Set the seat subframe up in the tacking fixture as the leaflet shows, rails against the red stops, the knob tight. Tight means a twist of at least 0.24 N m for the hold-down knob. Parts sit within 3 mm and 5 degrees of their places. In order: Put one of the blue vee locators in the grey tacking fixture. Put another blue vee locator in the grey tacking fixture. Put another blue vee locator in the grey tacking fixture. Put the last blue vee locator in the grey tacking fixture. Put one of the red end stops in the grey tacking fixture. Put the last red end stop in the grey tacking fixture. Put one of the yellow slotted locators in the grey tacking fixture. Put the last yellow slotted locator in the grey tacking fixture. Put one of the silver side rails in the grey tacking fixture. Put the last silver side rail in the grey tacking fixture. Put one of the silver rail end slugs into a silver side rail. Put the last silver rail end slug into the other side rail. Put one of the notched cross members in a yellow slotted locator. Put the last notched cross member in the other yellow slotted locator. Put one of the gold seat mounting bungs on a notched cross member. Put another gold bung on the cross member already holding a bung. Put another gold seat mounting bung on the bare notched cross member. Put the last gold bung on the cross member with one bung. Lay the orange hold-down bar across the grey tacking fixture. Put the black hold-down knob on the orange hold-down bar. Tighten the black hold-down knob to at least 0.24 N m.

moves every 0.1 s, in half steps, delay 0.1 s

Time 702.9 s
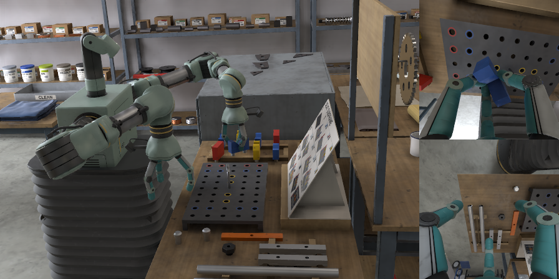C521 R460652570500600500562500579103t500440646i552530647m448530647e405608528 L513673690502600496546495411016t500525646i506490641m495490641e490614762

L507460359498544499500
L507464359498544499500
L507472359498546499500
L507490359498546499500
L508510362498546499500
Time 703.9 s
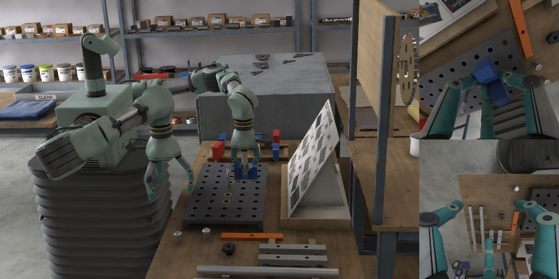C521 R460652569500600500562500579103t500440646i552530647m448530647e405608528 L517679637499600495490495401016t500525646i506490641m495490641e498613710

L499588484
L498566495
L498546499
L499526502
hold
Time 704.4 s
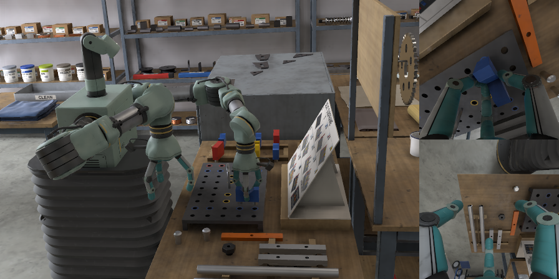C521 R460652570500600500562500579103t500440646i552530647m448530647e405608528 L517695634499600495486495401016t500525646i506490641m495490641e499625704

hold
L498498504500502500500
hold
hold
L497496501
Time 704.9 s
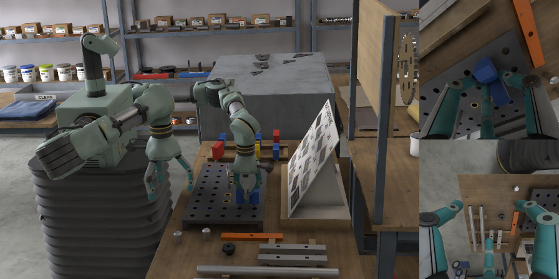C521 R460652570500600500562500579103t500440646i552530647m448530647e405608528 L517696634499600495485495401016t500525646i506490641m495490641e499626704

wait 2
L496498503501498498500
L496502505
L492506507501496498500
L492508507
L495510506501498498500
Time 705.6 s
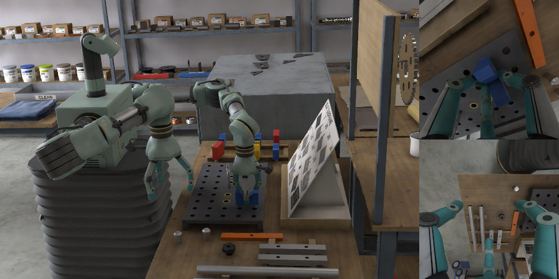C521 R460652570500600500562500579103t500440646i552530647m448530647e405608528 L517697634500600495487495401016t500525646i506490641m495490641e499627704

L496510505501498498500
L496510503
L496510503
L496510503
L498508504
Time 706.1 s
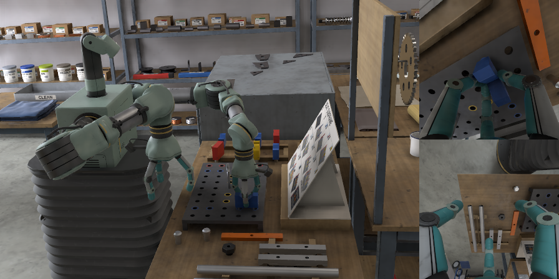C521 R460652570500600500562500579103t500440646i552530647m448530647e405608528 L516700634501600496488496401016t500525646i506490641m495490641e499628704

L498508504
L499506502
L499506502
hold
hold
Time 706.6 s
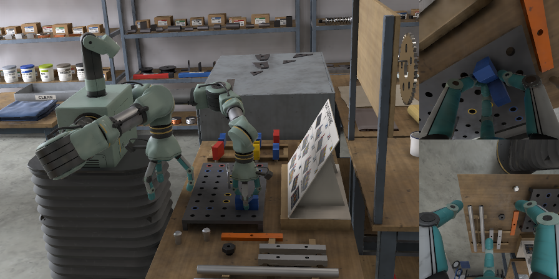C521 R460652570500600500562500579103t500440646i552530647m448530647e405608528 L516702634501600496488496401016t500525646i506490641m495490641e499630704

L496500503
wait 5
Lt500480491i486512490m514512489
Lt500494498i496504497m504504497
L496498503t500501500i501500500m499500500
Lt500502500i502499500m498499500
Lt500503500i503499500m497499500
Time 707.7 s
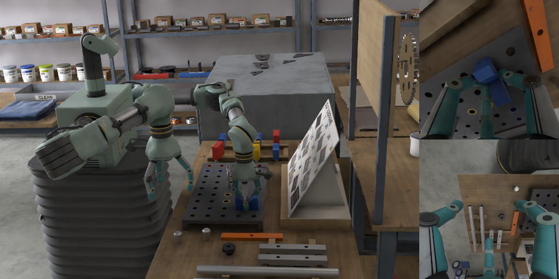C521 R460652570500600500562500579103t500440646i552530647m448530647e405608528 L516702634501600496488496401019t500527646i508489642m494489642e499630704

L499494502t500504500i505498501m495498501
L499480502t500514500i520492503m477491503
L500462504t500514500i523491504m474491504
L504434520500494500500t500508500i519493503m479493503
L510412540500486500500i511496502m489497502
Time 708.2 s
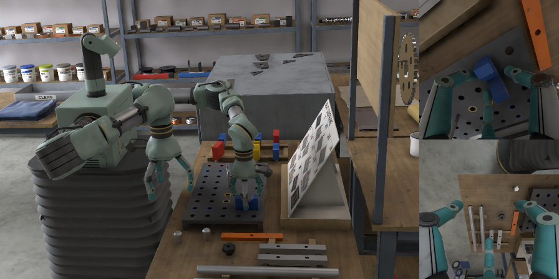C521 R460652570500600500562500579103t500440646i552530647m448530647e405608528 L516700635501600496488496401056t500541646i527482645m472481645e499629705

L519412571500474500500m495499501
L528430600498464499500
L534462623500454500500
L538484634500450500500i501500500m499500500
L539500636499450502500
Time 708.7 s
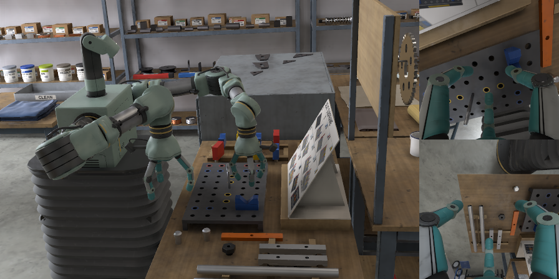C521 R460652570500600500562500579103t500440646i552530647m448530647e405608528 L521687648502600496506495400066t500542646i535479646m465480647e500619719

L539504636499450502500
L539506636500450500500
L539506636500450500500
L539506636500450500500
L540506634500450500500e476518593
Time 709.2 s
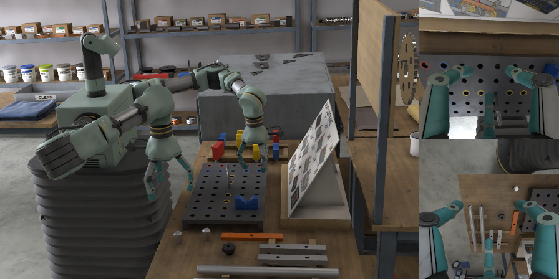C521 R460652570500600500562500579103t500440646i552530647m448530647e405608528 L530687678503600496543495410066t500542646i535479646m465480647e498620742

L540506634500450500500
L540506634500450500500
L539506636500450500500
L539506636500450500500
L537506635500448500500
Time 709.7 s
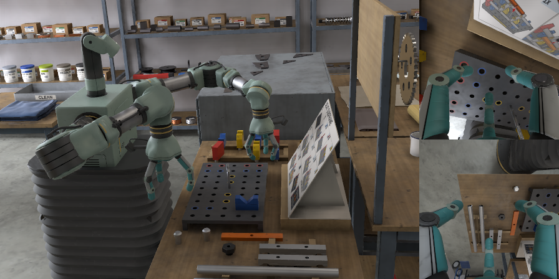C521 R460652570500600500562500579103t500440646i552530647m448530647e405608528 L539689705504600497572495430066t500542646i535479646m465480647e492623760

L540506634500448500500
L540506634500450500500
L540506634500450500500
L537506631501452498500
L535506626501452498500
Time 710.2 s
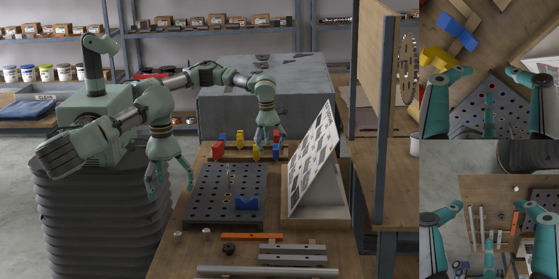C521 R460652570500600500562500579103t500440646i552530647m448530647e405608528 L547691732505600498591495460066t500542646i535479646m465480647e486625772

L531508610501458498500
L526510590500466500500
L515516561500478500500
L508518535
L502514514
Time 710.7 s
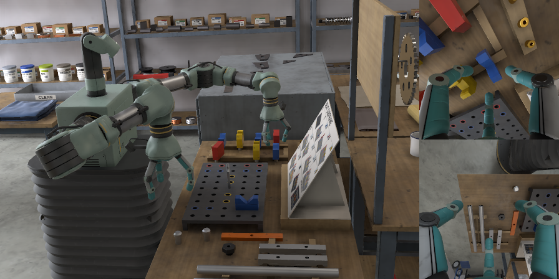C521 R460652570500600500562500579103t500440646i552530647m448530647e405608528 L553693751505600499599495484066t500542646i535479646m465480647e484627776

L500506504501498498500
L498500499
hold
hold
hold
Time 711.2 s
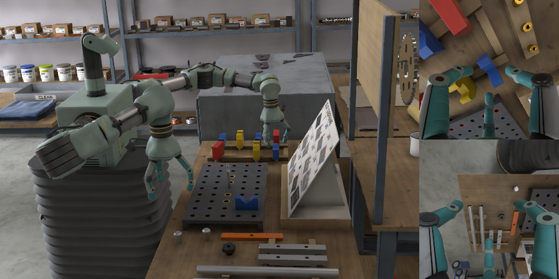C521 R460652570500600500562500579103t500440646i552530647m448530647e405608528 L553695752506600499599494485066t500542646i535479646m465480647e484628776

hold
L496508498t500495500i496503500m504503500
L497518496
L497532496501500503500t500495500i496503500m504502500
L496542498t500495500i496502500m504502500
L498546499t500493499i492505498m509505498
L497546501t500498500i498501500m502501500
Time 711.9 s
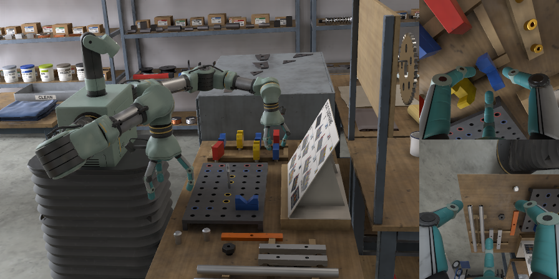C521 R460652570500600500562500579103t500440646i552530647m448530647e405608528 L553700752505600499599495485055t500535646i531482646m469482647e484631775

L497538501t500492498i490505497m510505497
L497528501t500501501i502499501m498499501
L497516501m497498501
Lt500504501
hold
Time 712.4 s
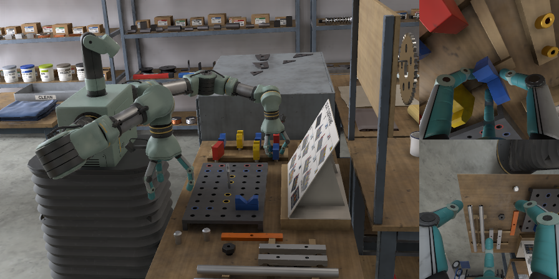C521 R460652570500600500562500579103t500440646i552530647m448530647e405608528 L553707752504600499599496485045t500531647i526485646m474485646e485635775

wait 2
Lt500496500i496502500m504502500
Lt500495500
Lt500495500i496502500m504503500
Lt500495500i496502500m504503500
Lt500495500i496502500m504503500
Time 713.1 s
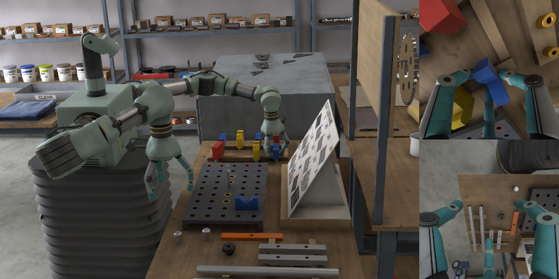C521 R460652570500600500562500579103t500440646i552530647m448530647e405608528 L553708752505600499599495485041t500528647i525486647m475485647e485635775

Lt500499500i496502500m504502500
Lt500501500i496503500m505502500
Li496503500m500500499
Li495503500m499500500
Li495503500
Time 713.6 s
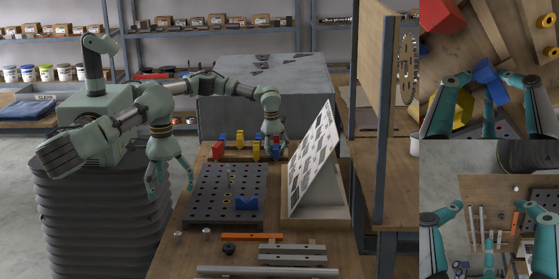C521 R460652570500600500562500579103t500440646i552530647m448530647e405608528 L553708752504600499599495485033t500527647i520488647m480488647e485635775

Li495504499
Lt500493497i493505496m507504497
Lt500482492i482512488m520512489
Lt500473486i473517479m529517480
L498494499t500471485i475519480m524517483
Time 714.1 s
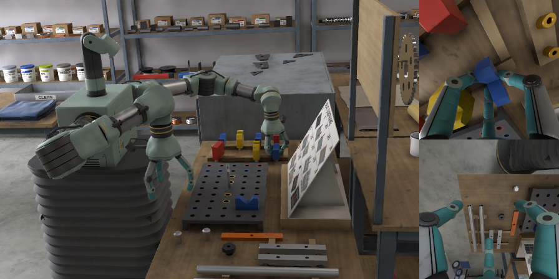C521 R460652570500600500562500579103t500440646i552530647m448530647e405608528 L553708752504600500599496485024t500526646i512490645m485489644e485635775

L498482499t500470484i485519486m513516490
L496466498i487520487m511517491
L493442492501504498500t500471485i487521486m511517490
L484420481501508498500t500472486i489521487m517516485
L467408453498520499500
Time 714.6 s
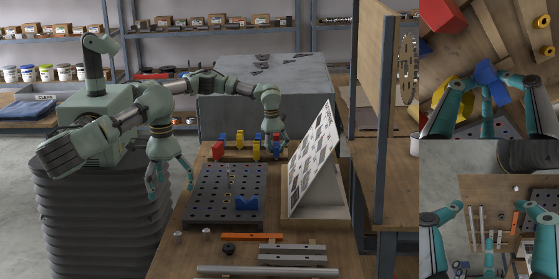C521 R460652570500600500562500579103t500440646i552530647m448530647e405608528 L553704752505600500599495485016t500526646i505491642m493491641e484633775

L450408428500530500500i490522487
L435416405500538500500
L430422396500542500500
L426426391499542502500t500471485i490523487m514516485
L426428391499544502500
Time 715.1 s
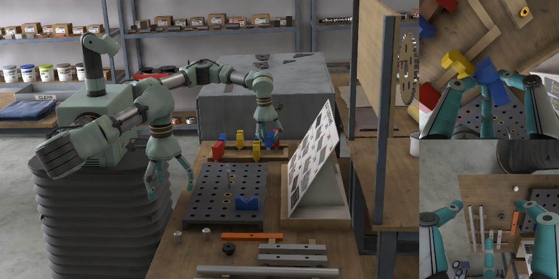C521 R460652570500600500562500579103t500440646i552530647m448530647e405608528 L544688738505600499594495466015t500526646i506491642m495491641e482623778

L423434388499546502500i491523488m514517486
L423440388500546500500
L420446384499546502500i492524489
L420452384500546500500
L419460382499548502500i493524489m513517486
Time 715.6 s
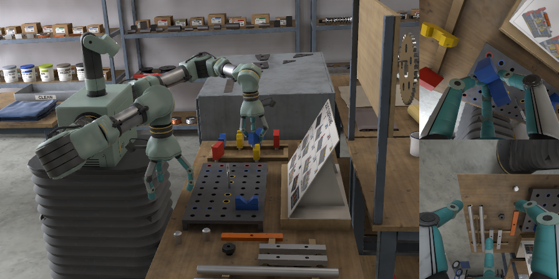C521 R460652570500600500562500579103t500440646i552530647m448530647e405608528 L529675715504600497579495438015t500526646i506492643m495491641e484615773

L417466381497550501500
L417474381497550501500
L417482381497550501500t499470484i493524488m511517487
L416490378500550500500
L416498378500550500500
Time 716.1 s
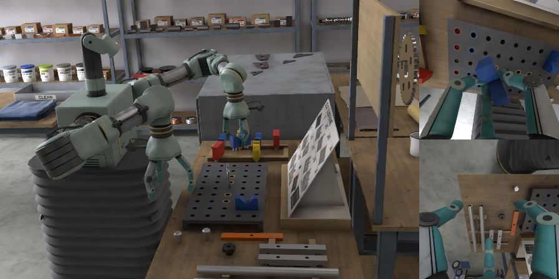C521 R460652570500600500562500579103t500440646i552530647m448530647e405608528 L513669691503600496553495416015t500527646i508492643m496491640e490611760

L416506378500550500500i493524489m510518487
L417512381499548502500
L417518381497548501500
L418526383497548501500
L419536386498548499500i493523490m509519487
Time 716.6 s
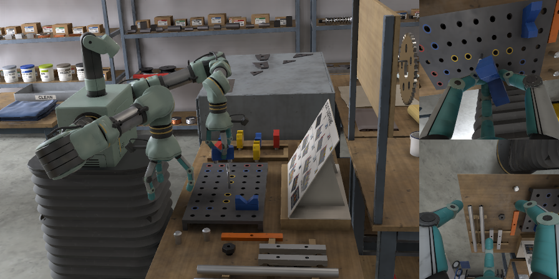C521 R460652569500600500562500579103t500440646i552530647m448530647e405608528 L496671666501600496521496402015t500527646i508493644m497492640e497610739

L424548390498546499500
L433568404500540500500
L444584422499532502500
L461590448499522502500i494522490m508520487
L474584470497514501500
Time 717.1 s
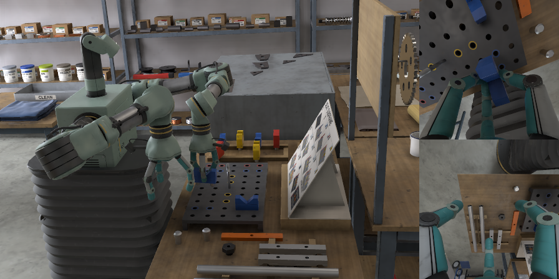C521 R460652569500600500562500579103t500440646i552530647m448530647e405608528 L482682644500600496491496400015t500527646i508493644m497492640e499616714

L488566488
L493546497i494521491m507521487
hold
L497508501
hold
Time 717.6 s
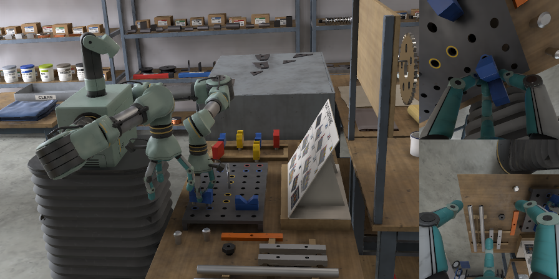C521 R460652570500600500562500579103t500440646i552530647m448530647e405608528 L479696640499600495485495401015t500527646i508493644m497492640e500625709

hold
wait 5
L499496502501498498500i495520491m506522487
L498498504499496497500
L498500504500492496500
L498502504500490496500
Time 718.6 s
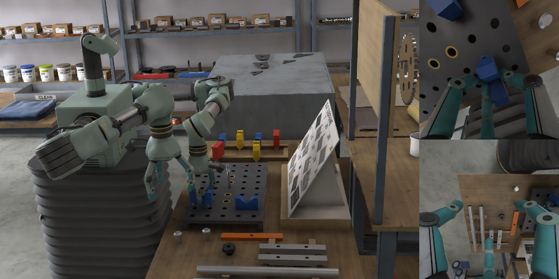C521 R460652570500600500562500579103t500440646i552530647m448530647e405608528 L479696640500600495486495401015t500527646i508493644m497492640e500626709

L498502504502490496500
L496502503502490496500
L496502503502490496500
L496502503500488496500
L498504504499490497500t500468483
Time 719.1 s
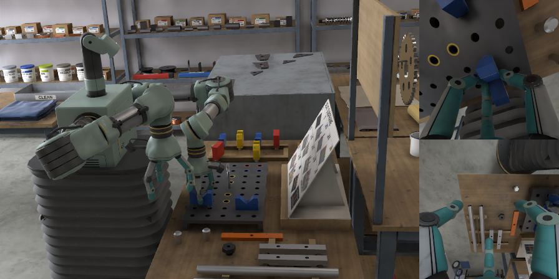C521 R460652570500600500562500579103t500440646i552530647m448530647e405608528 L479698640502600496493496400015t500527646i508493644m497492640e500626708

L498506504499492497500
L498510504
L498510504
L496510503
L496510503
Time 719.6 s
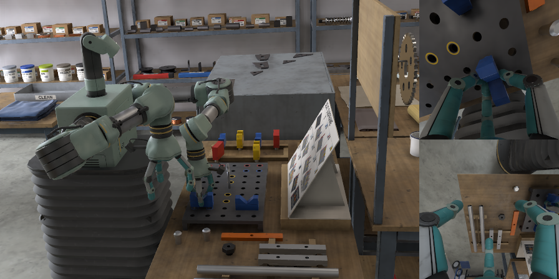C521 R460652570500600500562500579103t500440646i552530647m448530647e405608528 L479700640504600496498496400015t500527646i508493644m497492640e500627708

L496510503
L499510502
L499506502
L499504502m505522488
hold
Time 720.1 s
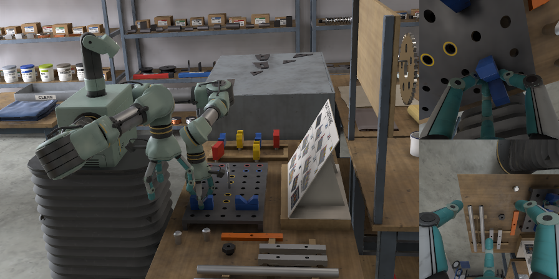C521 R460652570500600500562500579103t500440646i552530647m448530647e405608528 L479702640504600496498496400015t500527646i508493644m497492640e500629707

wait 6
Lt500483493i496509497m503511495
Lt500499500i499500500m501500500
Lt500501500i501499500m499499500
Lt500503500i503499500m498499500
L499498502t500503500i503499500m496499500
L499494502t500507500i512494501m485495503
L498480504t500515500i523488502m471488505
L497464505500498500500t500512500i521489502m474490505
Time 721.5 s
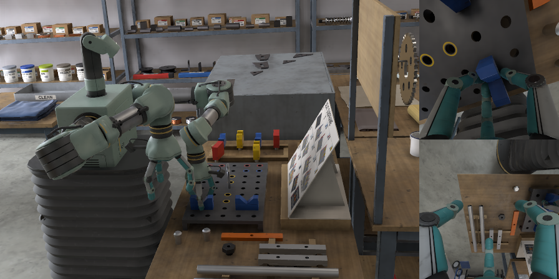C521 R460652570500600500562500579103t500440646i552530647m448530647e405608528 L479703640504600496498496400026t500533647i513490645m491489641e500629708

L500434518500494500500t500505500i514493501
L505410536500490500500t500498500i507497500
L511404565500480500500
L517412595500472500500m498500501
L520436620499464502500
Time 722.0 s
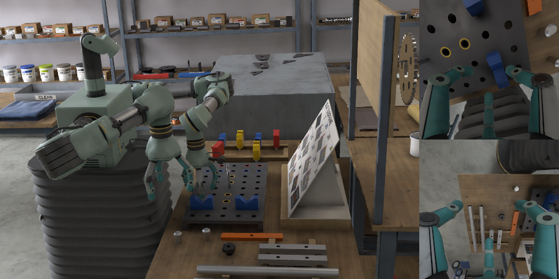C521 R460652569500600500562500579103t500440646i552530647m448530647e405608528 L480690645504600496502496400065t500542647i535479646m466479646e500621713

L525456634499460502500
L528474642499458502500
L530482641500456500500
L532486642500456500500
L535488641500458500500
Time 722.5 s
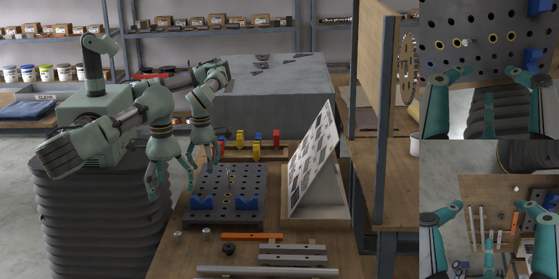C521 R460652570500600500562500579103t500440646i552530647m448530647e405608528 L485681670505600496529495404066t500541647i536479646m464479647e498616741

L539490641499458502500
L541494642499460502500
L544498641499460502500
L546500640500460500500
L550502637500462500500
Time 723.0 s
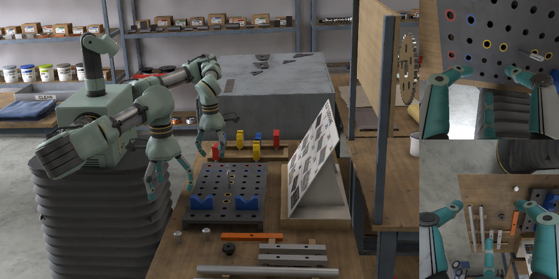C521 R460652570500600500562500579103t500440646i552530647m448530647e405608528 L494680699505600497556495417066t500541647i536479646m464479647e486617771

L553504636500462500500
L553506634500462500500
L556510633500462500500
L560512630500464500500
L562516629500466500500
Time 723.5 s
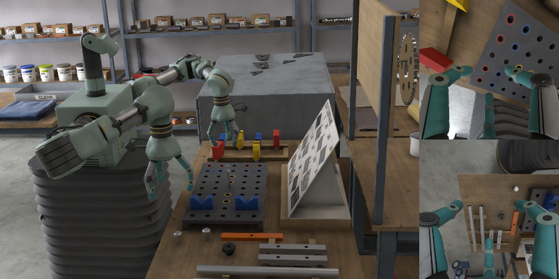C521 R460652570500600500562500579103t500440646i552530647m448530647e405608528 L504681726505600497576494435066t500541647i536479646m464479647e470620790

L565518629500466500500
L566520627501466498500
L568520626501466498500
L569522624501468498500
L568522626500468500500
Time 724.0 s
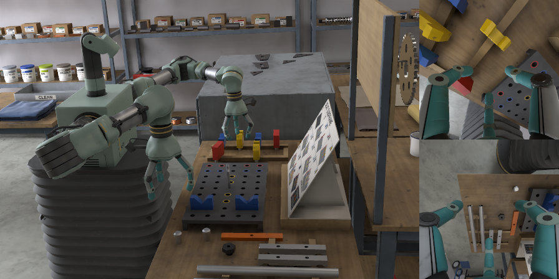C521 R460652570500600500562500579103t500440646i552530647m448530647e405608528 L518685751505600498589494455066t500541647i536479646m464479647e461624798

L568524623500468500500
L567522620500468500500
L565522615501470498500
L556520600501474498500
L544520579501480498500
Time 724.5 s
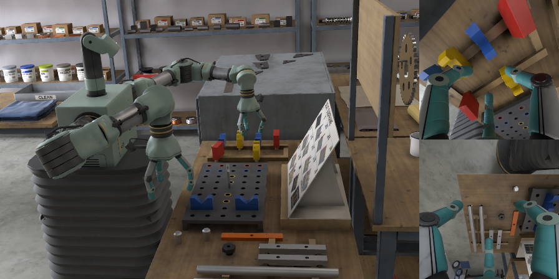C521 R460652570500600500562500579103t500440646i552530647m448530647e405608528 L531690774505600498596495474066t500541647i536479646m464479647e462627798

L529522551501486498500
L516520527
L506514512
L501506503
hold
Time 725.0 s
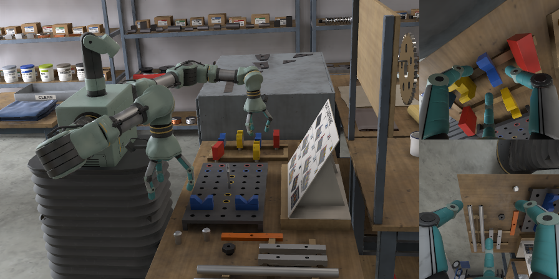C521 R460652570500600500562500579103t500440646i552530647m448530647e405608528 L539695787505600499599494486066t500541647i536479646m464479647e465629795

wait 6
L496496498
hold
hold
hold
L495506497502500501500t500495500i497502500m504502500
L494518495i496503500m505503500
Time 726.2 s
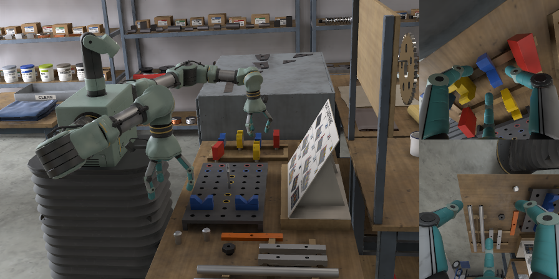C521 R460652570500600500562500579103t500440646i552530647m448530647e405608528 L539695787506600499599494486066t500541647i536479646m464479647e465629795

L491532496t500494500
L493540497t500496500i496502500m504503500
L495546497500498500500t500498500i499501500m502501500
L496546498t500493498i492505498m509505497
L498538499t500499500i498501500m501501500
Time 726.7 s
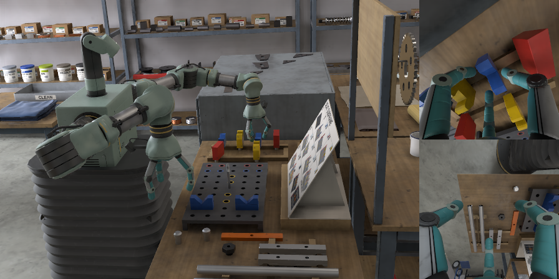C521 R460652570500600500562500579103t500440646i552530647m448530647e405608528 L538702787505600500599495486053t500534647i531482646m470483647e465632795

L498528499500500500500
hold
hold
hold
hold
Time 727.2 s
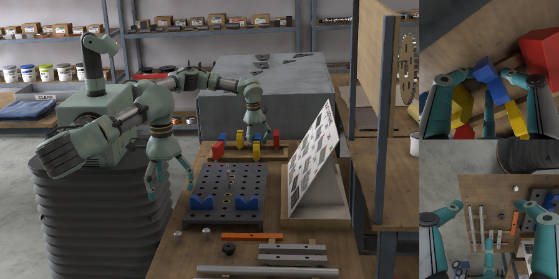C521 R460652570500600500562500579103t500440646i552530647m448530647e405608528 L538708787505600500599495486050t500533647i529483646m471484647e466635795

L497498501t500495500i497502500m504502500
Li496502500m505502500
Lt500495500i496502500m505503500
Lt500495500i496502500m505503500
Lt500497500i496502500m505503500
Lt500500499i496502501m505503500
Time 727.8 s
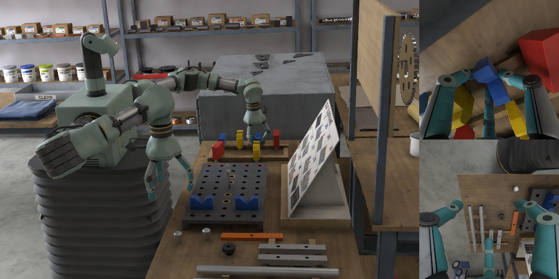C521 R460652570500600500562500579103t500440646i552530647m448530647e405608528 L538708787505600500599495486037t500526647i524486646m477487647e466635795

Li496502500m505503499
Li496503500m505504500
Li495503499m501501499
Lt500500501i496503500
Li496503500
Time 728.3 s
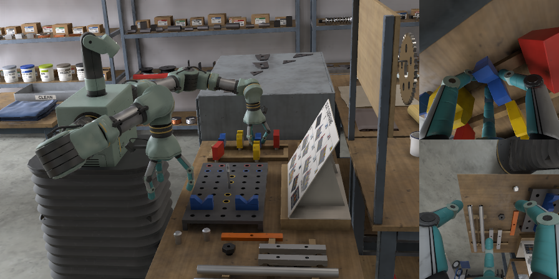C521 R460652570500600500562500579103t500440646i552530647m448530647e405608528 L538708787505600500599495486031t500528646i518489647m482489647e466635795

Li496503500
Lt500500499i495504499
Lt500500499i495504499
Lt500497499i498502499
Lt500486496i488508493m512507494
Lt500476490i477515483m524514485
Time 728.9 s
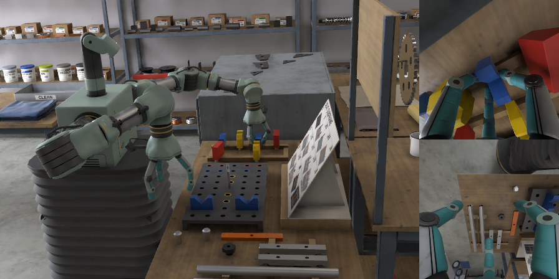C521 R460652570500600500562500579103t500440646i552530647m448530647e405608528 L538708787505600500599495486029t500529647i514491647m481489646e466635795

Lt500470485i471519475m529518478
L498494499t500471484i479520480m519516485
L498484499t500470484i482520483m520516484
L498468499t500471485i479519480
L497442496t500472486i478519480
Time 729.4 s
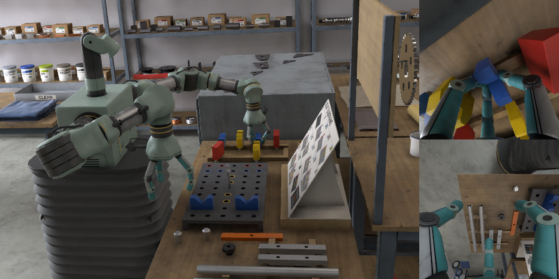C521 R460652570500600500562500579103t500440646i552530647m448530647e405608528 L538708787505600500599495486015t500526646i504491643m493491641e466635795

L497420492500496500500i478519479e498462499
L497396474500486500500e501454498
L495386455500476500500e503446495
L489402435500466500500
L487428421500458500500
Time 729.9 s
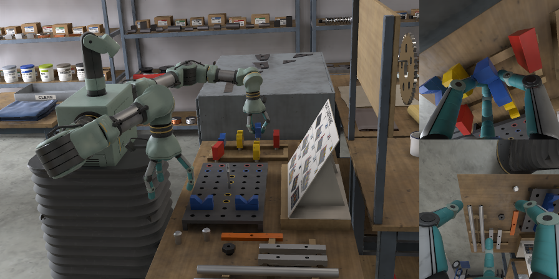C521 R460652570500600500562500579103t500440646i552530647m448530647e405608528 L538695785505600500599495490015t500526646i504491643m494491642e465628795

L486454413500454500500
L488470410500452500500
L488480410500450500500
L486486409500450500500
L486490409500450500500
